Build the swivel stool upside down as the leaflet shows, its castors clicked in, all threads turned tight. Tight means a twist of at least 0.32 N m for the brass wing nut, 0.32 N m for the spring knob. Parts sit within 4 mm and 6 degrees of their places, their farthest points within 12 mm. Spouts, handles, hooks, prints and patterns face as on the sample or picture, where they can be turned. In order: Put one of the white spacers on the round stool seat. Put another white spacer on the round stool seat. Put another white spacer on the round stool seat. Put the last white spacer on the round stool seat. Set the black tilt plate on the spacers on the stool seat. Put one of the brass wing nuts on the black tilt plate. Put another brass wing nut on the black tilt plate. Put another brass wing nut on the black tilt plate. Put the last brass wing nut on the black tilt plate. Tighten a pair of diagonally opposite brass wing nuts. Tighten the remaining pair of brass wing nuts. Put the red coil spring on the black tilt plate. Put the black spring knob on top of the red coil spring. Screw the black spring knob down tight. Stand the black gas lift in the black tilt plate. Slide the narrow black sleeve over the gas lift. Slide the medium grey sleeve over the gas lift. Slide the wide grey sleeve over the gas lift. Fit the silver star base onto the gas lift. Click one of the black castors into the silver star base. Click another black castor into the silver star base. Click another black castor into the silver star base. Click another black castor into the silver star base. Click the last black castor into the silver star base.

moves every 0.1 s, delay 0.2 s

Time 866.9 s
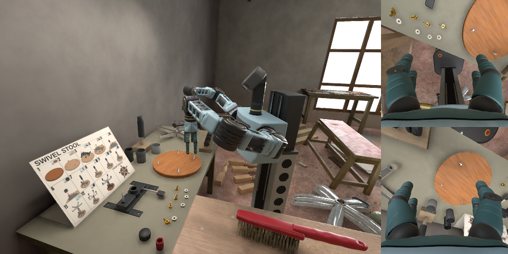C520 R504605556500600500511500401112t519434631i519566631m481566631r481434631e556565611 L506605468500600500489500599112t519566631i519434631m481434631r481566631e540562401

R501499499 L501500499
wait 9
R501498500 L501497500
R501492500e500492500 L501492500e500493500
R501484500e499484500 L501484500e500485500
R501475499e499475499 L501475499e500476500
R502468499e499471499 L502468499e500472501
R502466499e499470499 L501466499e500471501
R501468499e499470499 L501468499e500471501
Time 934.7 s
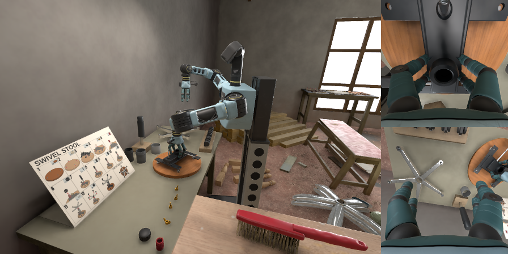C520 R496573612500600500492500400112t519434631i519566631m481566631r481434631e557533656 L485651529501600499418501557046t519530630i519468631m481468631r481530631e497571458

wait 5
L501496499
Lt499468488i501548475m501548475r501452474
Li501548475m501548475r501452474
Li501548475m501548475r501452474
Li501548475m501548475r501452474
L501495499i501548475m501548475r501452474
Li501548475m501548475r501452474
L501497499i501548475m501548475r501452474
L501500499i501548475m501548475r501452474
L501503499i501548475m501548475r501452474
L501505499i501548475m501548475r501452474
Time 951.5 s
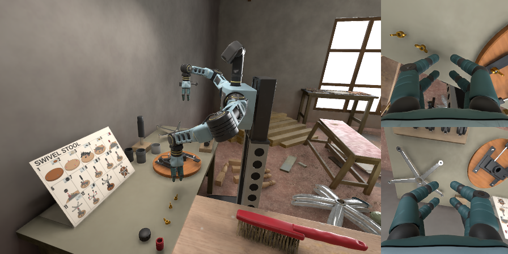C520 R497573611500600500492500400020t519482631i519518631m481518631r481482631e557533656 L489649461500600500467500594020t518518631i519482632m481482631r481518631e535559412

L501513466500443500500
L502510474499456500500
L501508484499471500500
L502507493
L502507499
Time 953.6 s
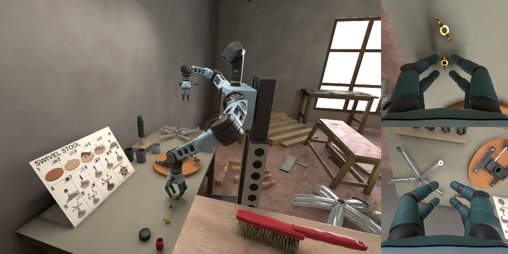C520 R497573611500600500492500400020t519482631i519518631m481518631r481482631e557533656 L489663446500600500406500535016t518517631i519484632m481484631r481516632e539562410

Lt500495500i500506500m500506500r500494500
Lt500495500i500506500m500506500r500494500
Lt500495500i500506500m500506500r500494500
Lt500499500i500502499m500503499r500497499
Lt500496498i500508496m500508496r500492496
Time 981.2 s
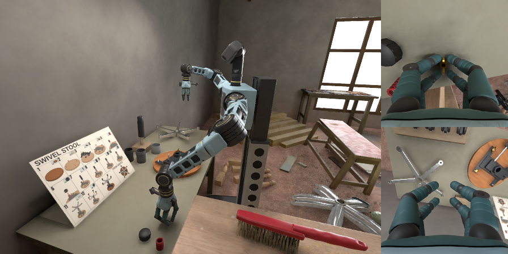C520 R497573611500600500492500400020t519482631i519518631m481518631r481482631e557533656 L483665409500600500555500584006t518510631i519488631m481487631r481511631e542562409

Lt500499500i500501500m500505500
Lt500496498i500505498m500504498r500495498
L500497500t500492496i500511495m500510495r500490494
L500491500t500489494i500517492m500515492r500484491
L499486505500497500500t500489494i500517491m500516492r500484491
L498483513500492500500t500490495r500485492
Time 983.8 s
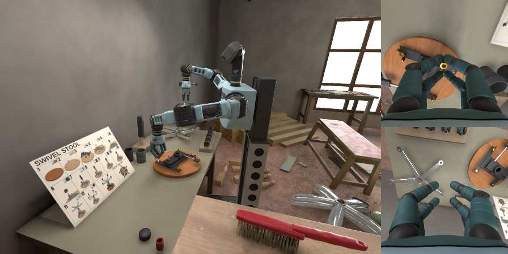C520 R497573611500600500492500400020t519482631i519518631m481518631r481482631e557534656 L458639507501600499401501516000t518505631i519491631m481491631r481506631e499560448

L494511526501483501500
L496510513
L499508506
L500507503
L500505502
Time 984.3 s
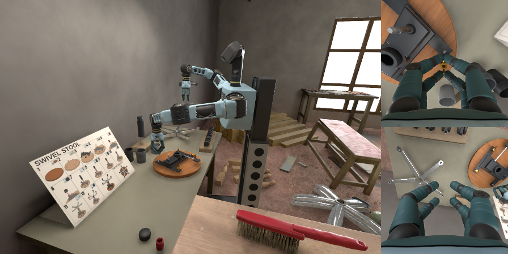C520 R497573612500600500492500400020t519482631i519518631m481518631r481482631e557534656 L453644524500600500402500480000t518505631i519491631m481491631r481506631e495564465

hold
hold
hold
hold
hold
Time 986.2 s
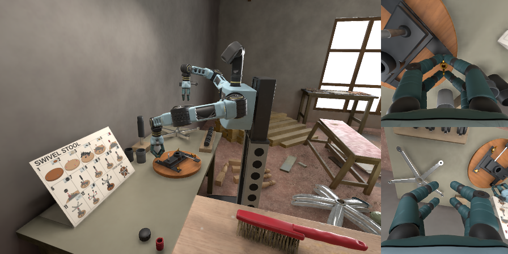C520 R497573611500600500492500400020t519482631i519518631m481518631r481482631e557534656 L454649522500600500402500479000t518505631i519491631m481491631r481506631e495567464

L501511498500502500500
L501508499500508500500
L500506499500518500500
L500502499500537500500
L500501499500555501500t500491496m500516492
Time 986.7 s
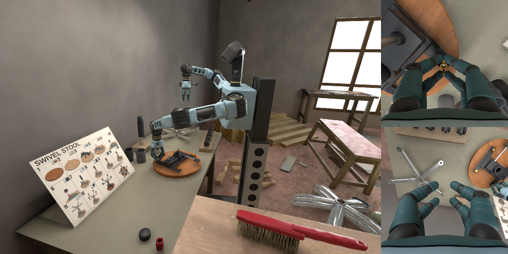C520 R497573612500600500492500400020t519482631i519518631m481518631r481482631e557534656 L454654521500600500402500481000t518505631i519491631m481491631r481506631e496570464

L500501499500568501500
L500501500500574500500
L500501500500576500500
L500501500500576500500
L500501500500577500500
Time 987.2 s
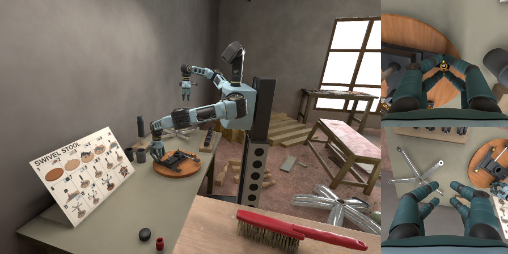C520 R497573612500600500492500400020t519482631i519518631m481518631r481482631e557534656 L454655522500600500412500548000t518505631i519491631m481492630r481506631e496570465

L501501500500577500500
L501501500500577500500e499497504
L501501500501577500500
L501501500501577500500
L502501500501577500500
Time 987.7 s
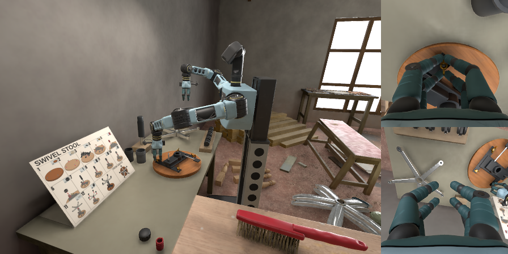C520 R497573611500600500492500400020t519482631i519518631m481518631r481482631e557534656 L454655522500600499497501600000t518505631i519491631m481492630r481506631e496570465

L502501499500577500500
L502501499500577500500
L502501499500577500500
L502501499500574500500
L502501499500554500500
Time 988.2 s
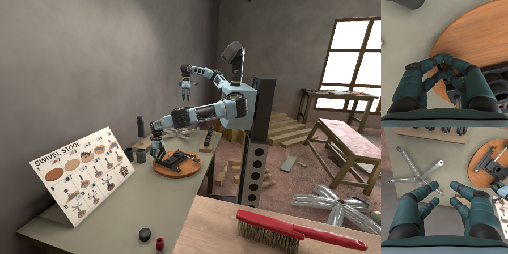C520 R497573611500600500492500400020t519482631i519518631m481518631r481482631e557533656 L454655522500600500585500552000t518505631i519491631m481492630r481506631e496569465

L501501499500532500500
hold
hold
hold
L501501500
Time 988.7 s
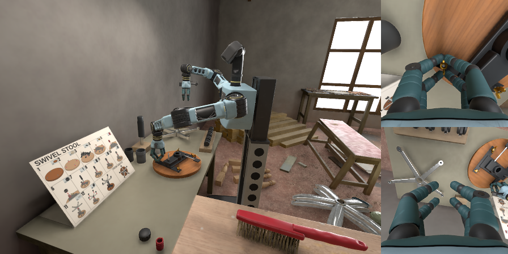C520 R497573611500600500492500400020t519482631i519518631m481518631r481482631e557533656 L454655522500600500599500488000t518505631i519491631m481492630r481506631e496569465

R500501496500497500500 Lt500496498i500509496m500508496r500492496
R499503492500490500500 Lt500499500i500499500m500499500r500499500
R497510484500478500500 L501497500t500502500i500498500m500498500r500502500
R494518476500463500500 L501491500t500504500i500496500m500496500r500504500
R492527469500450500500 L500482496500494500500t500510500i500493500m500492500r500509500
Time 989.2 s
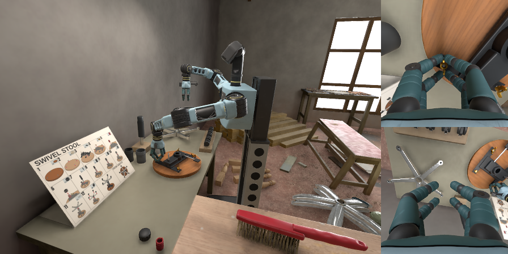C520 R496573611500600500495500400020t519482631i519518631m481518631r481482631e557533655 L454655522500600500599500486000t518506631i519490631m481491630r481507631e496569465

R492533465500441500500e474493488 L498475489500484500500i500493500
R492538463500436501500e472495487 L496474477500469500500i500497500m500497500
R492540462499433501500e469497485 L496478463500453500500
R491542462499432501500e467501484 L501484453500441500500
R491542463499432500500e465504483 L509487449500434500500
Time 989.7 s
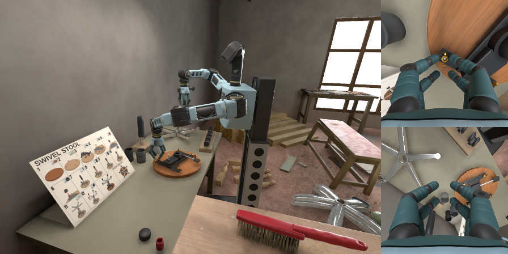C520 R493584600501600500557500418020t519482631i519518631m481518631r481482631e548531652 L454649519500600500600500500017t518516631i519483631m481483631r481516631e496565461

R492543464499432500500t500501500i500499500m500499500r500501500e464507481 L521490452500431500500
R492543465499432500500e464509479 L533492458500430499500
R492544466499432501500e464512478 L543494468500430499500e521490458
R492544466499432501500e465514476 L550496479500430499500e522492465
R492545466499432501500e465516474 L554498489500431500500
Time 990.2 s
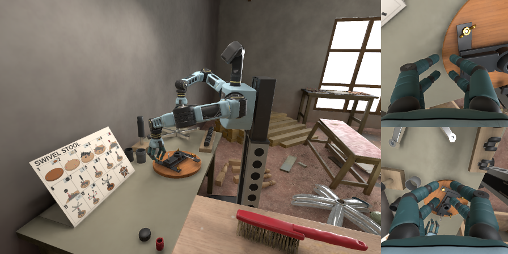C520 R489601586501600500600499496019t519483631i519518631m481518631r481482631e534532645 L458643501499600500564500577017t518516631i519483631m481484631r481516631e501561444

R492545467499432501500e467519473 L557501498500431499500
R492545467499431501500e468521471 L556503505500432499500m500499500
R492545468499432501500e470523470 L554505511500433499500
R492545468499432501500e472523468 L546505514500442499500
R492546468499432501500 L535505513500455499500
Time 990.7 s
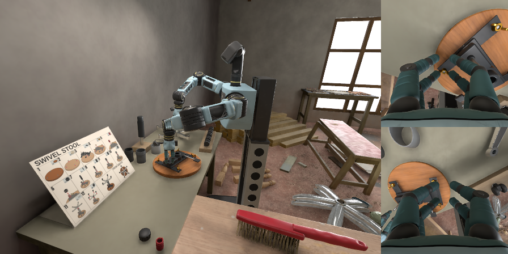C520 R485619572501600500562499578018t519483631i519517631m481517631r481483631e521538635 L478643496499600500475499597017t518516631i519483631m481484631r481517631e509559432

R492545469499433501500 L523505510500470499500
R493544471499435501500 L513506507
R494538475499444501500i500499500m500499500r500501500 L507506504
R496529481499457501500 L504506503
R498520488499472501500 L503504502
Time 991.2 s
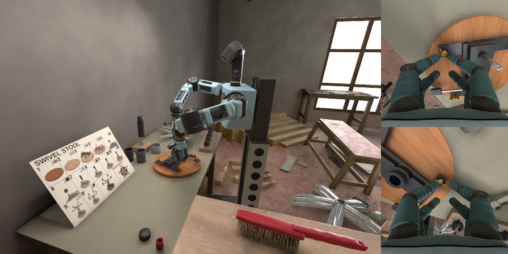C520 R481637560501600500475500597018t519483631i519517631m481517631r481483631e510548622 L491645500500600500425500566017t518516631i519483631m481483631r481517631e509562431

R500513495500485501500 L502503502
R502510500
R502507501
R502505502
hold
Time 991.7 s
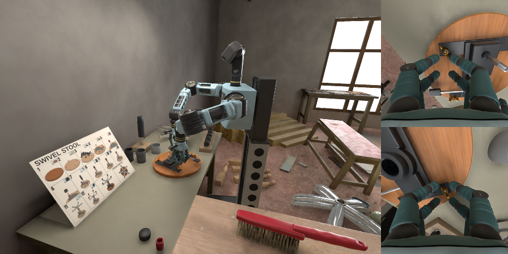C520 R480645555500600500439500579017t519483631i519516631m481516631r481484631e507554616 L492647501500600500424500565017t518516631i519483631m481483631r481517631e509563432

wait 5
L501500501
hold
hold
L501499501
hold
hold
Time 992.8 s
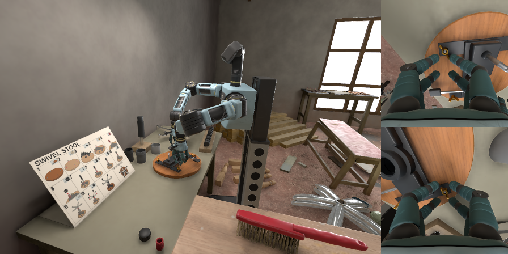C520 R480647555500600500439500579017t519483631i519516631m481516631r481484631e507555616 L492647501500600500424500565017t518516631i519483631m481483631r481517631e509563432

R501506500 L501505501500499500500
R501511501500501500500 L501511501500498500500
R501516501 L501516501500497500500
R501518502499505500500 L501517501500501501500
R499516504499523500500 L503516498500521501500
R498514507500544500500e501507502 L506513495500544501500
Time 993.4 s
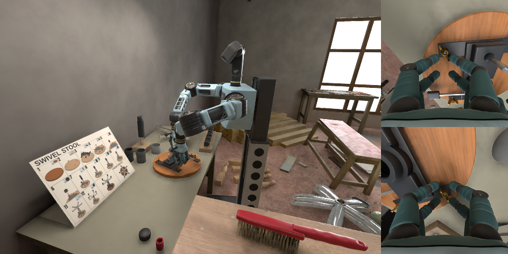C520 R480650555500600500440500580017t519483631i519516631m481516631r481484631e507556616 L492650501501600500423500564017t518516631i519483631m481483631r481517631e508564433

R498508510500561500500e501504503 L506508492500562500500e500494499
R499504511500569500500 L506504490500570500500e500489498
R501501512500572501500 L503501489500573500500
R504501512500572500500 L501500489500574500500
R506500511501573500500 L499500489500574500500
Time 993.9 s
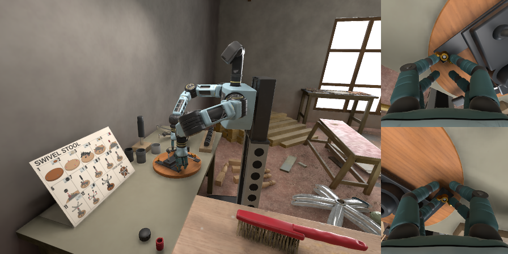C520 R479655558500600500501500600017t519483631i519516631m481517631r481483631e507559617 L493655499500600500478500597018t518517631i519483631m481483631r481517631e508564433

R507500510501573500500 L497500489500574500500e500488499
R509500508501573500500 L494500490500575500500t501500500e501492498
R511500506500573500500 L492500492500575500500i500501500e501495498
R512500504500573500500 L491500494500575500500e500498500
R512499502500573500500 L490500496500575500500t500499500
